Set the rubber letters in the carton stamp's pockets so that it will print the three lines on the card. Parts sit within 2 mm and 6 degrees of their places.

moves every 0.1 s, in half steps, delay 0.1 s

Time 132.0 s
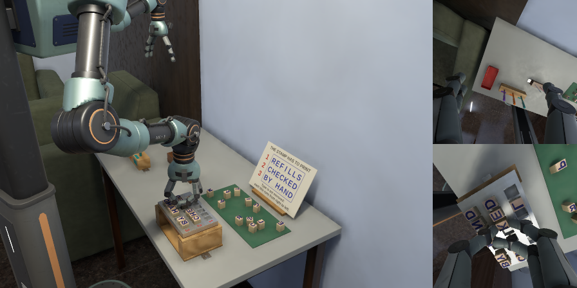C526 R475656469497600500599503510004t500481645i512515646m488488628e437568406 L437588643500600500579500438126t500575645i512426647m488426647e389546582

Rt500499500i500503500
Rt500500501i500502500
hold
Rt500501501
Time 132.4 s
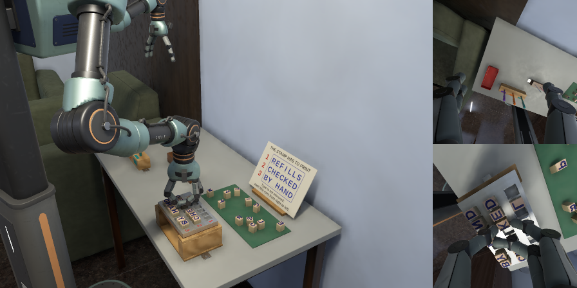C526 R474656469497600500599503510004t500481645i512518645m488488628e437568406 L437588643500600500579500438126t500575645i512426647m488426647e389546582

hold
hold
Rt500499500
Rt500498499
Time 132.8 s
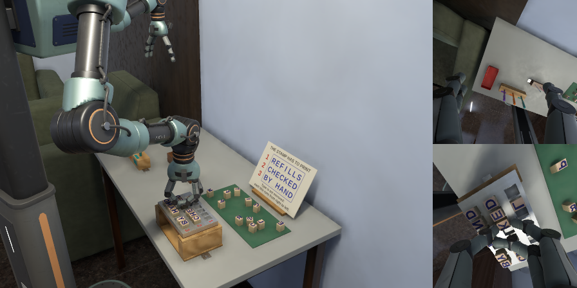C526 R474656469497600500599503510004t500482646i512518645m488488628e436568406 L437588643500600500579500438126t500575645i512426647m488426647e389546582

Rt500497499
Rt500497499
hold
Rt500498501
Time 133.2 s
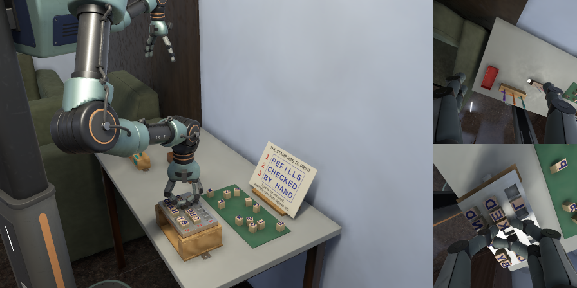C526 R474656469497600500599503510005t500481644i512518645m488488628e436568406 L437588643500600500579500438126t500575645i512426647m488426647e389546582

R497498500t500499502
Rt500501502
R497490500t500502502
R499478499
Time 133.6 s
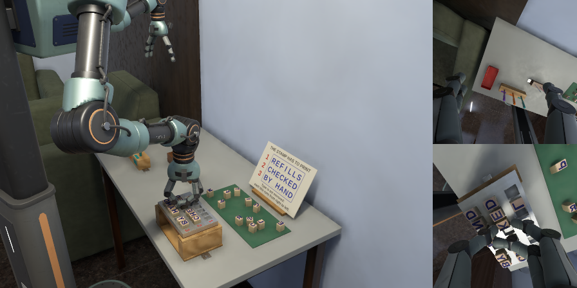C526 R474655469497600500599503510005t500481646i512518645m488488628e436568406 L437588643500600500579500438126t500575645i512426647m488426647e389546582

R506468500500496500500t500501500
R516464503500488500500t500499499i500500501
R539474508500464500500
R564486512501438499500
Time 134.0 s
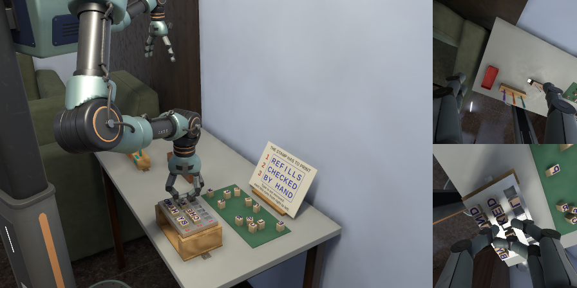C526 R477649470497600499598503518004t500481646i512518646m488488628e443566404 L437588643500600500579500438126t500575645i512426647m488426647e389546582

R586498515501420499500
R599506519501406499500
R592520518501406499500
R577534516501410499500
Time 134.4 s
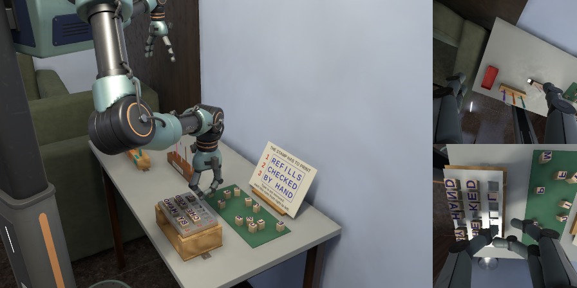C526 R497650474499600499569502573005t500481646i512518646m488488628e458568410 L438588643500600500579500438126t500575645i512426647m488426647e389546582

R567542512501410499500
R562546512503410500500
R554548511503416500500
R541542508503430497500
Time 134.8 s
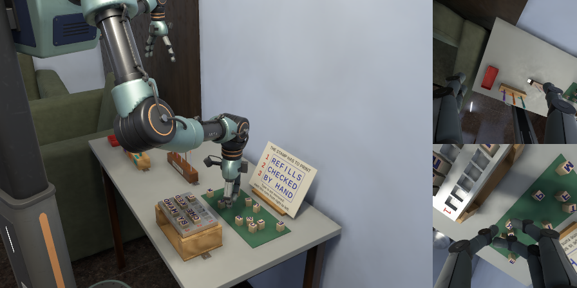C526 R511660477499600500510500600005t500481646i512518646m488488628e464573422 L437588643500600500579500438126t500575645i512426647m488426647e389546582

R529536504501450499500
R510524501501476499500
R500512500
R497504497
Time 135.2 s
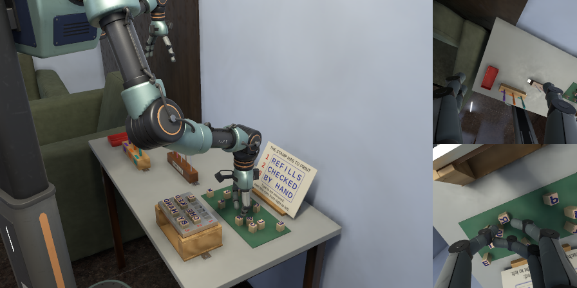C526 R517667478499600501479499598005t500481646i512518646m488488628e465575427 L438588643500600500579500438126t500575645i512426647m488426647e389546582

R497500500499500499500
R497498500
R497498500500500500500
R499498499
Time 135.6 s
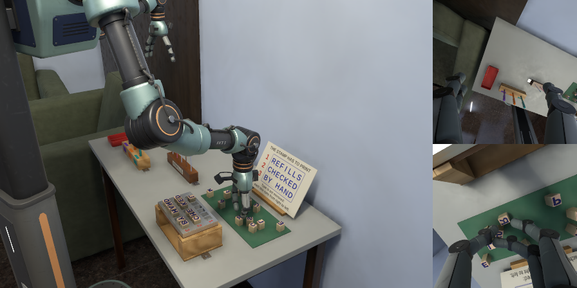C526 R517667478500600500479500598005t500481646i512518646m488488628e465575427 L437588643500600500579500438126t500575645i512426647m488426647e389546582

hold
hold
R497502500
R497510500
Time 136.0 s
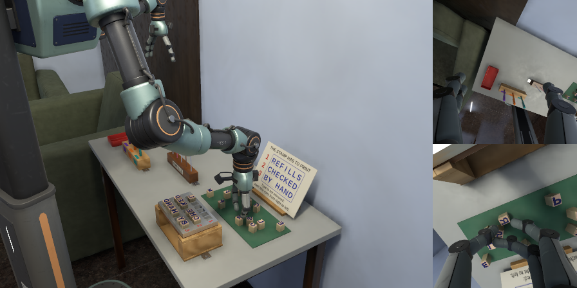C526 R517668478500600500479500598005t500481646i512518646m488488628e465575427 L437588643500600500579500438126t500575645i512426647m488426647e389546582

R497518500
R497522500
R497518500
R497510500
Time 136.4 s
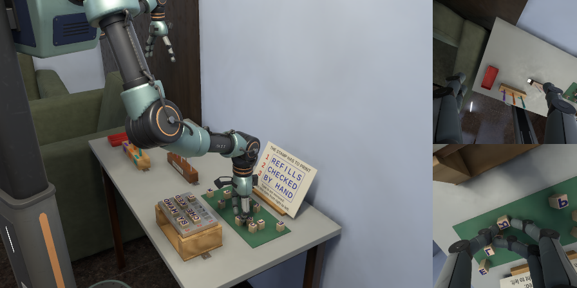C526 R517672478500600500479500598005t500481646i512518646m488488628e464576430 L437588643500600500579500438126t500575645i512426647m488426647e389546582

R497504500
hold
R497498500
hold
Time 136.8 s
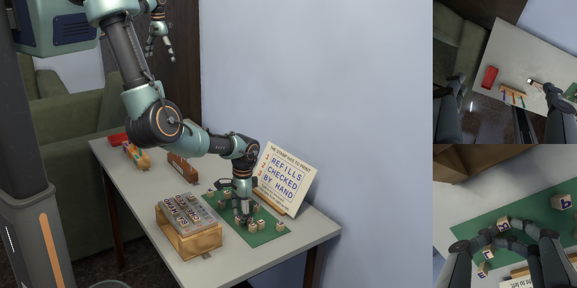C526 R516673478500600500479500598005t500481646i512518646m488488628e464577431 L437588643500600500579500438126t500575645i512426647m488426647e389546582

Ri500497501
Ri500494498
Ri500493498
Ri500493498
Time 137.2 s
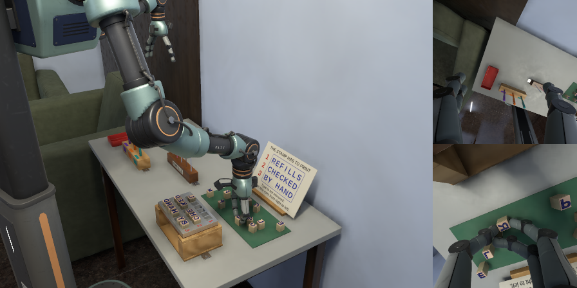C526 R516673478500600500479500598003t500480646i512514645m488488628e464577431 L437588643500600500579500438126t500575645i512426647m488426647e389546582

Ri500493497
Rt500502499i500493497
Rt500504498
Rt500506498
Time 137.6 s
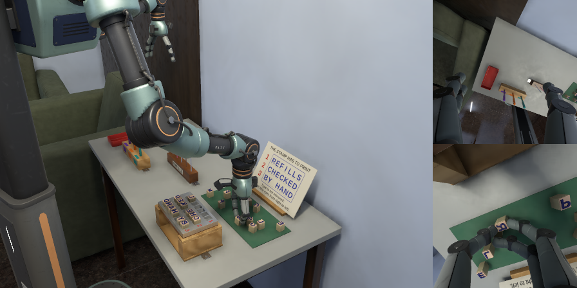C526 R516673478500600500479500598003t500479646i512511644m488488628e464577431 L437588643500600500579500438126t500575645i512426647m488426647e389546582

Rt500507497
Rt500508497
hold
hold
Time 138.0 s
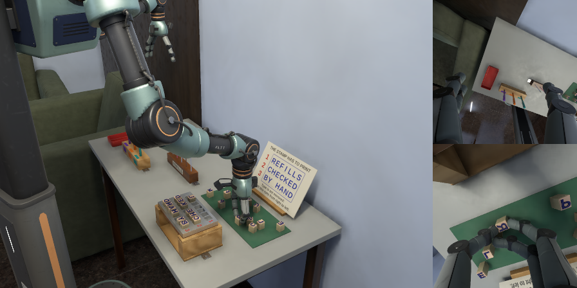C526 R516673478500600500479500598002t500481645i512512645m488488628e464577431 L437588643500600500579500438126t500575645i512426647m488426647e389546582

R499486499
R499472499
R494454497500504500500
R490438493500514500500
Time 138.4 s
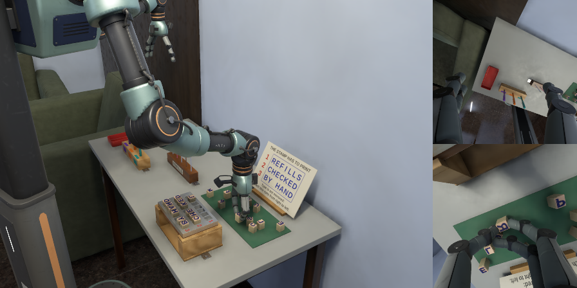C526 R516667478500600500481500598002t500481645i512512645m488488628e464575427 L437588643500600500579500438126t500575645i512426647m488426647e389546582

R479434481500538500500
R467436471499562501500
R463444467499578501500
R461448465497586500500
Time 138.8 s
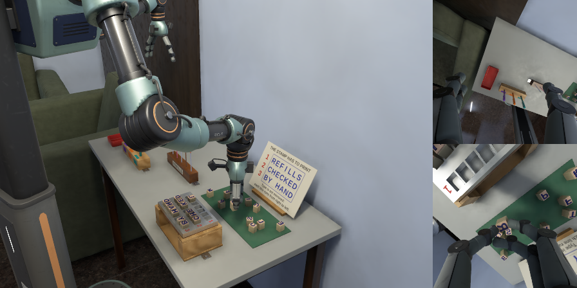C526 R510654473500600500521500598002t500481645i512512645m488488628e465568413 L437588643500600500579500438126t500575645i512426647m488426647e389546582

R457456464499592501500
R456462463499592501500
R454472461499592501500
R448482456499592501500
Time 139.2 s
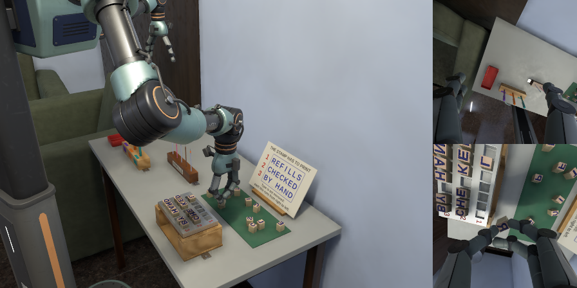C526 R501646465499600499578502563002t500481645i512512645m488488628e467556400 L437588643500600500579500438126t500575645i512426647m488426647e389546582

R450494457500586503500
R461506465501572501500
R475512477500552500500
R487514491499524501500
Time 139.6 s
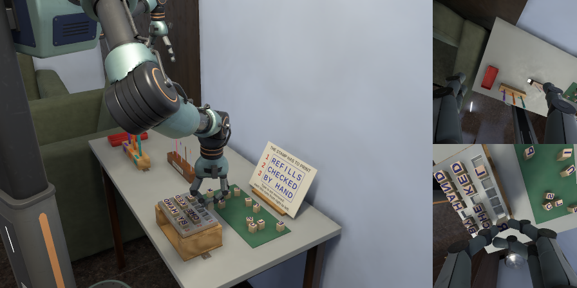C526 R493647457498600500599502514002t500481645i512512645m488488628e467549394 L437588643500600500579500438126t500575645i512426647m488426647e389546582

R496512499
hold
hold
hold
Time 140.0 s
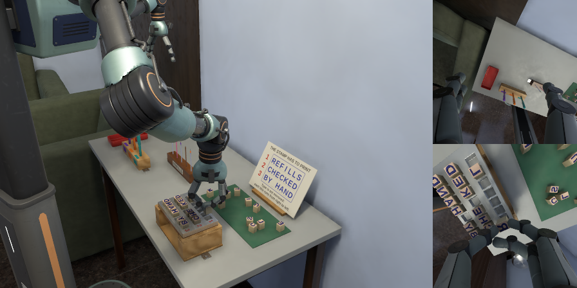C526 R493649457497600500599503511002t500481645i512512645m488488628e465551394 L437588643500600500579500438126t500575645i512426647m488426647e389546582

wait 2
R497502500
R497508500
R499514499
R500518497499500499500
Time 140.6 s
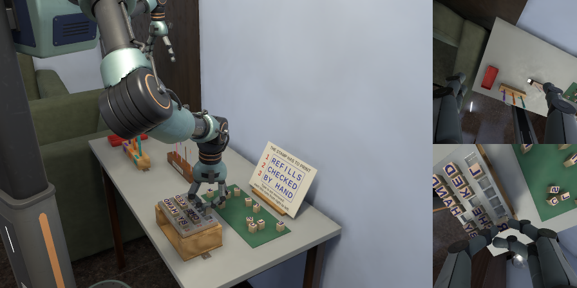C526 R493650457497600500599503511002t500481645i512512645m488488628e463553395 L437588643500600500579500438126t500575645i512426647m488426647e389546582

R499518499
R497518500
R496514499
R497510497
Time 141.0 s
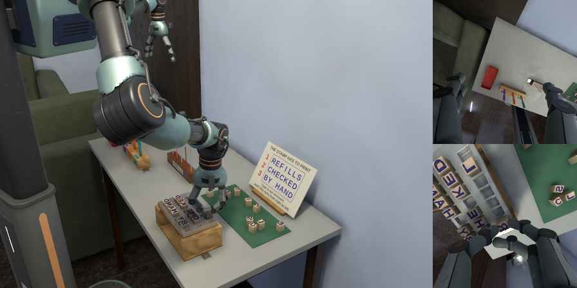C526 R493655457497600499599503511002t500481645i512512645m488488628e459557398 L437588643500600500579500438126t500575645i512426647m488426647e389546582

R497504500
hold
hold
R499498499t500499501i500503499
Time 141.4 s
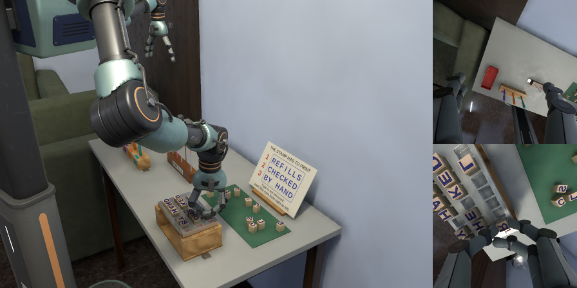C526 R492656457497600499599503511002t500482645i512512645m488488628e459557398 L437588643500600500579500438126t500575645i512426647m488426647e389546582

Rt500499502
Ri500503499
Ri500503499
Ri500505501
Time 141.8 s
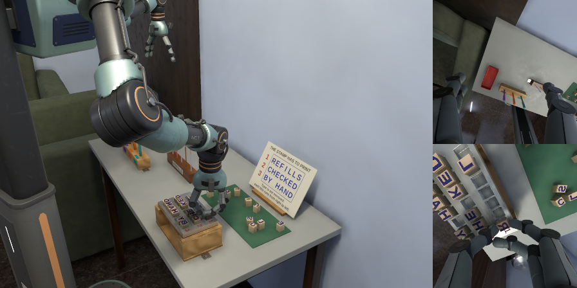C526 R493656457497600499599503511004t500481646i512516644m488488628e459557398 L437588643500600500579500438126t500575645i512426647m488426647e389546582

Ri500503501
Rt500500499
Rt500499499
Rt500498499
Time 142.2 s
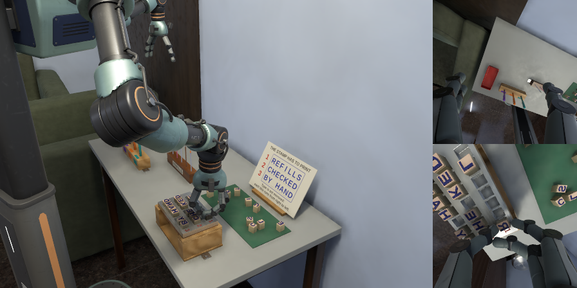C526 R493656457497600499599503511005t500481646i512519645m488488628e459557398 L437588643500600500579500438126t500575645i512426647m488426647e389546582

Rt500498499
hold
Rt500499500
Rt500500501
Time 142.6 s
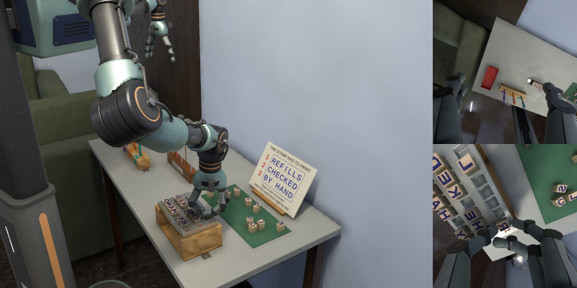C526 R493656457497600499599503511006t500480644i512519645m488488628e459557398 L437588643500600500579500438126t500575645i512426647m488426647e389546582

R497496500t500502501
R499486499t500503502
R499476501t500503501
R500468508500494500500t500501500i500499501
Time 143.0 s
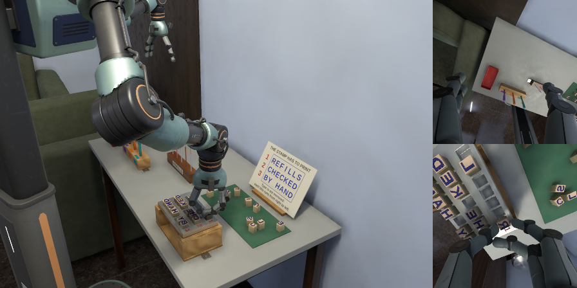C526 R493653457497600499599503511004t500482646i512519645m488488628e461555397 L437588643500600500579500438126t500575645i512426647m488426647e389546582

R504464520500488500500t500499499
R511474545501470499500
R518490570501452499500i500499501
R523506591501438499500
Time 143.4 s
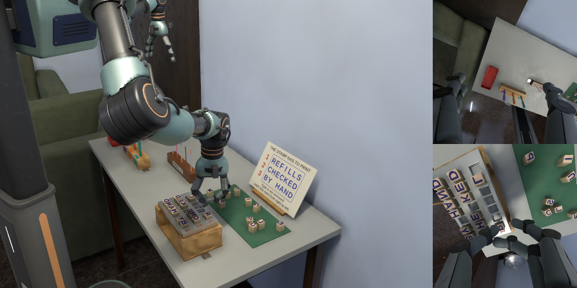C526 R495648466498600500594502533005t500481645i512518646m488488628e461561402 L437588643500600500579500438126t500575645i512426647m488426647e389546582

R525516601501428499500
R525524603500420497500
R525532598500420497500
R525536598501418499500
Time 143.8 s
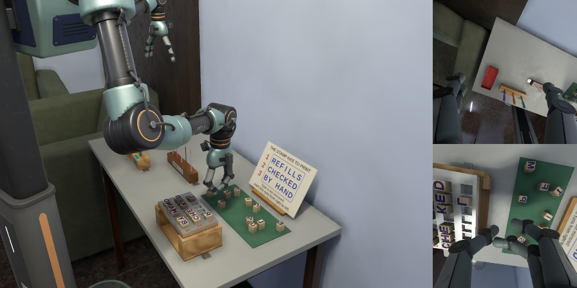C526 R501654489499600499561501579005t500481645i512518646m488488628e455578427 L437588644500600500579500438126t500575645i512426647m488426647e389546582

R525534595501420499500
R523532588501424499500
R520530577503432500500
R516528560503442500500
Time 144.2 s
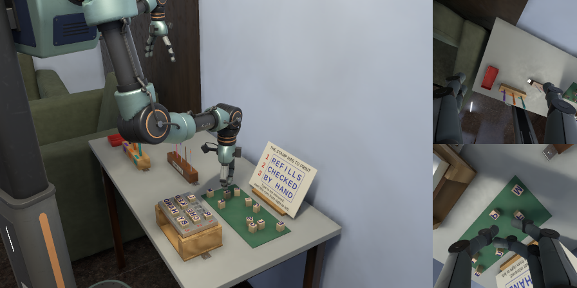C526 R507662509499600500509500600005t500481645i512518646m488488628e456582451 L437588644500600500579500438126t500575645i512426647m488426647e389546582

R511524542501458499500
R504520520501476499500
R500516503
hold
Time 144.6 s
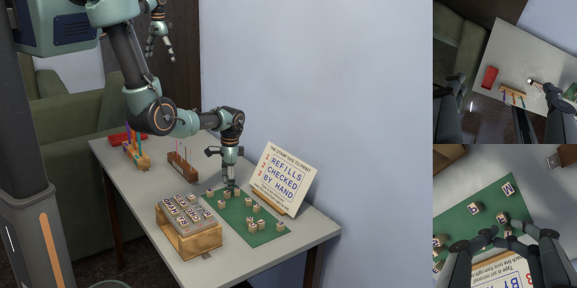C526 R508667515499600500488500599005t500481645i512518646m488488628e458582458 L437588644500600500579500438126t500575645i512426647m488426647e389546582

R499500499
hold
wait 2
R499504499500502500500
R498510496500504500500
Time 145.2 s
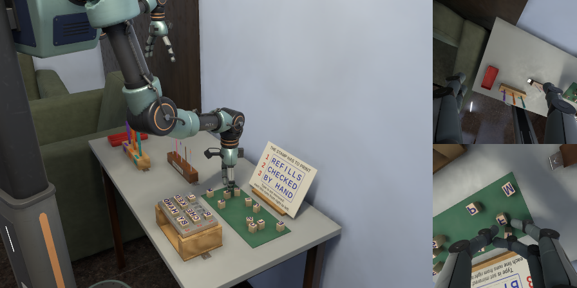C526 R508667515500600500489500599005t500481645i512518646m488488628e458582458 L437588644500600500579500438126t500575645i512426647m488426647e389546582

R498518496
R499522499
R499518501
R497512500
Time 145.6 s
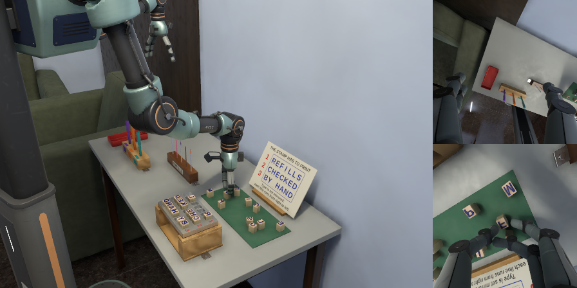C526 R508672514499600500490500600005t500481645i512518646m488488628e459582460 L437588643500600500579500438126t500575645i512426647m488426647e389546582

hold
hold
R499498499
hold
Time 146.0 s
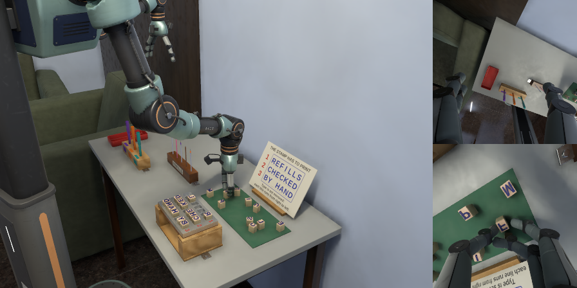C526 R508673515500600500490500600005t500481645i512518646m488488628e459582461 L437588644500600500579500438126t500575645i512426647m488426647e389546582

hold
Ri500497501
Ri500493498
Ri500493498
Ri500493497
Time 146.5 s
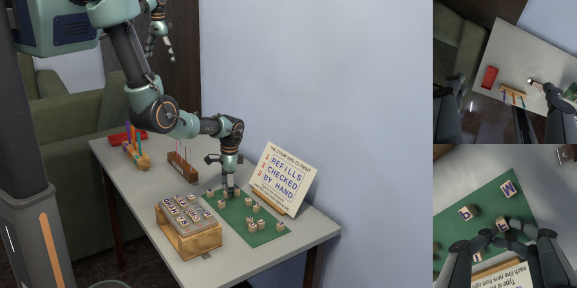C526 R508673515500600500490500600002t500481645i512513645m488488628e459582461 L437588643500600500579500438126t500575645i512426647m488426647e389546582

Ri500494498
Ri500494498
Ri500494498
Ri500494498
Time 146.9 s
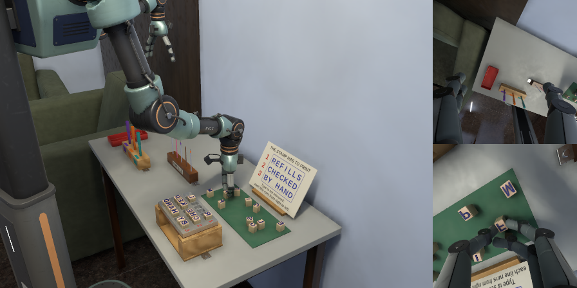C526 R508673515500600500490500600001t500480646i512508644m488488628e459582461 L437588643500600500579500438126t500575645i512426647m488426647e389546582

Rt500503499i500494497
Rt500504499i500493497
Rt500506498
Rt500507498
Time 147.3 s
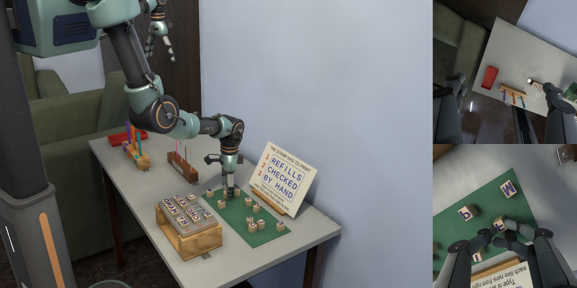C526 R508673515500600500490500600001t500480646i512507643m488488628e459582461 L437588643500600500579500438126t500575645i512426647m488426647e389546582

R499496499
R499484499
R497470497
R494452492
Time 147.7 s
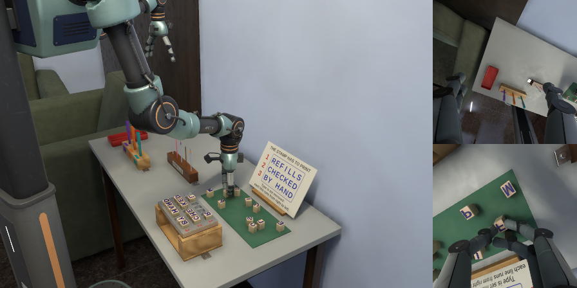C526 R508670515500600500490500600000t500481646i512507644m488488628e458582459 L437588644500600500579500438126t500575645i512426647m488426647e389546582

R490438481
R481438456499500499500
R468444431
R460446413497498500500
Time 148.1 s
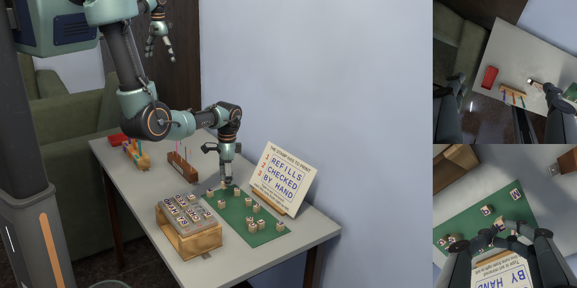C526 R504657506500600499490501600000t500481646i512507644m488488628e454582446 L437588644500600500579500438126t500575645i512426647m488426647e389546582

R457450405496498499500
R455454403496498499500
R457458405496498499500
R458470409
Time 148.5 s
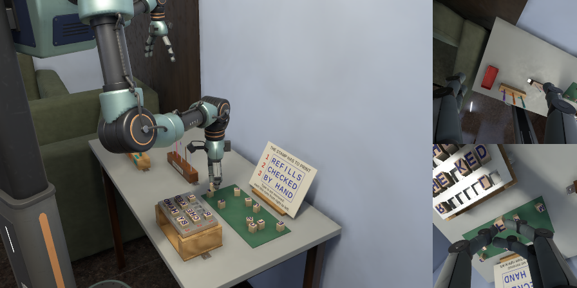C526 R495647485502600497489504599000t500481646i512507644m488488628e450576421 L437588643500600500579500438126t500575645i512426647m488426647e389546582

R463486418497498500500
R468498434497498500500
R478508450
R487514475499500499500
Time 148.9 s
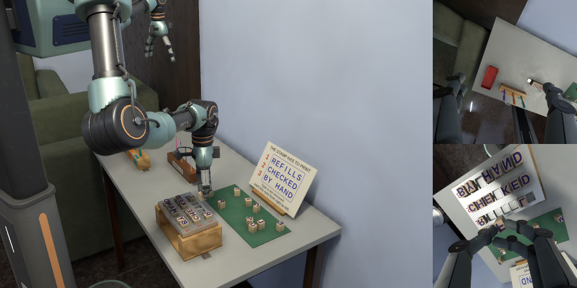C526 R488646470502600495488505599000t500481646i512507644m488488628e451566405 L437588643500600500579500438126t500575645i512426647m488426647e389546582

R494516492
R497510497
R499502499
hold
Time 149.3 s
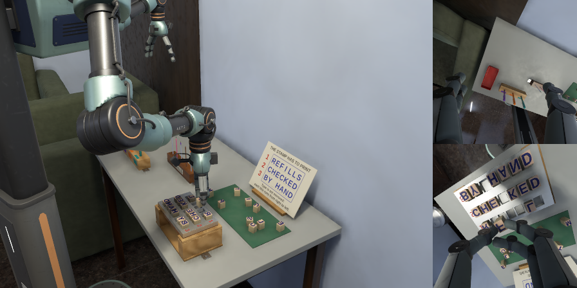C526 R488649469503600495488506599000t500481646i512507644m488488628e449567406 L437588644500600500579500438126t500575645i512426647m488426647e389546582

hold
hold
hold
R500504500499508501500
R503510500497514503500
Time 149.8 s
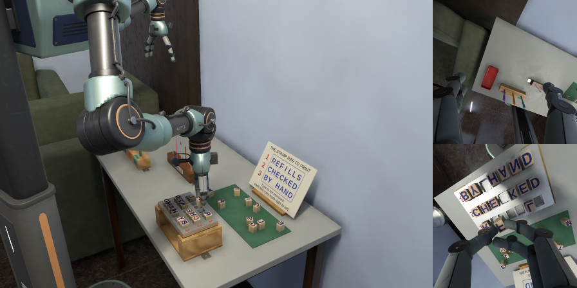C526 R488649469502600494490506599000t500481646i512507644m488488628e449567406 L437588643500600500579500438126t500575645i512426647m488426647e389546582

R501514499499510501500
R499518499
R497520500
R497518500500500500500
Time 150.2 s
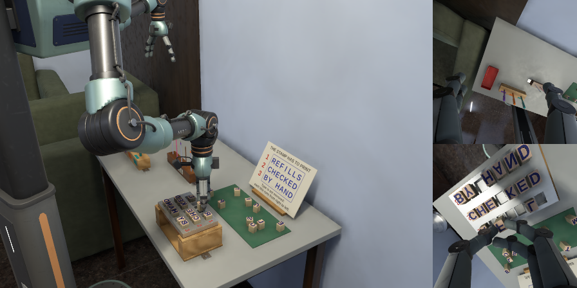C526 R488653469501600493494507600000t500481646i512507644m488488628e448569409 L437588643500600500579500438126t500575645i512426647m488426647e389546582

R499514499
R499510499
R499506499
hold
